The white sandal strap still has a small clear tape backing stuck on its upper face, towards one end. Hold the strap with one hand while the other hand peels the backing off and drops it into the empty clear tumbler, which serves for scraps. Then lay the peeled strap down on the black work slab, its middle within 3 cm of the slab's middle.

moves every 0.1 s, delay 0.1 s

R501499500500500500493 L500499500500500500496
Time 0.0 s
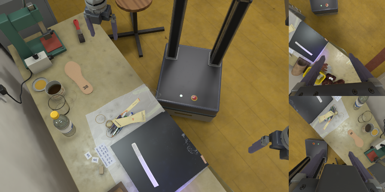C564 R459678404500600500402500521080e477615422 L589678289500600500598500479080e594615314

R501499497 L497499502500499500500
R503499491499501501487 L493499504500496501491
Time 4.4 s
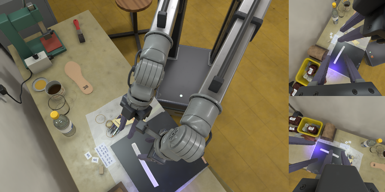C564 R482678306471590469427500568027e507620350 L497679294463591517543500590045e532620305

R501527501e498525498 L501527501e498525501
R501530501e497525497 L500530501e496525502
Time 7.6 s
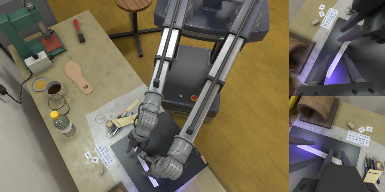C564 R482758306471590469427500568027e507700350 L497759294464591517543500590045e532700305

R501505500e500506500 L500505501e500506500
L500501501
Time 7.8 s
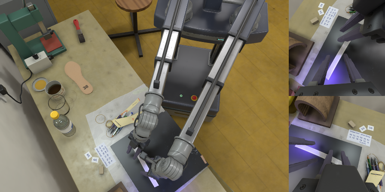C564 R482760306471590469427500568027e507703350 L497761294463591518543500590045e532703305

hold
hold
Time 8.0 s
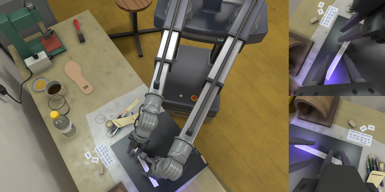C564 R482761306471590469427500568027e507704350 L497761294463591518543500590045e532704305

R500499501 L500499501
R500504501e500505501 L500504501e500505500
R500509501e500511501 L501509501e500511500
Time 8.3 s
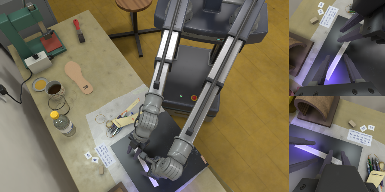C564 R482761306471590469427500568027e507704350 L497761294464591518543500590045e532704305

R501512501e500514501 L501512500e501514500
R501507501e500509500 L501507500e501509500
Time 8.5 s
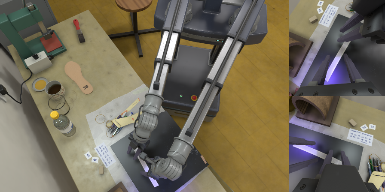C564 R482763306471590469427500568027e507705350 L497764294463591518543500590045e532705305

hold
hold
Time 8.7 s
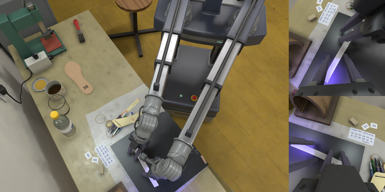C564 R482765306471590469427500568027e507708350 L497765294463591518543500590045e532708305

hold
L500499501
L500500501499500499500
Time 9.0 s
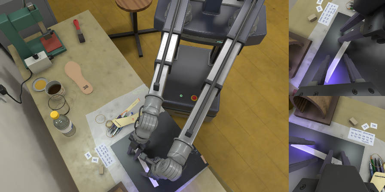C564 R482764306471590469427500568027e507708350 L497765294463591518543500590045e532708305

L500500501499500498500
L501500501499500498500
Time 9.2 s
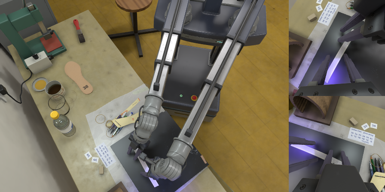C564 R482764306471590469427500568027e507708350 L497765294464592517543500590045e532708305

L501500500499500498500
L501501500499500498500
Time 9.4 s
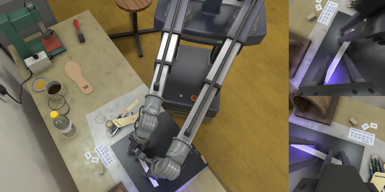C564 R482764306471590469427500568027e507708350 L497766294465592517543500590045e531708305

L500501500499500498500
L500500501499500498500
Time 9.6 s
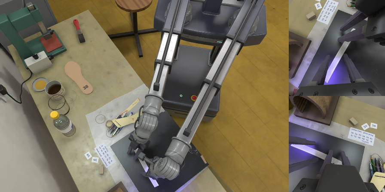C564 R482764306471590469427500568027e507708350 L497766294467593516543500590045e530708306

L501500501499500498500
L501500501499500498500
